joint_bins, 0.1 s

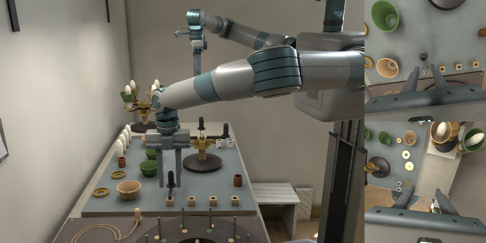R joints 121 68 -100 122 -71 99 -119, 461 -371 293, 0 1 -100, -11 -99 -1, 70. L joints 99 29 -114 88 -83 73 136, 668 185 78, 1 6 -100, -98 20 0, 40. Torso joints 741. Base. Camera 760 1056 564, -15 -94 -31, -99 17 -3

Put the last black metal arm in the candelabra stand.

128 128 128 128 128 128 128 140 126 127 127 127 126 126 128 80 128 128 128 128
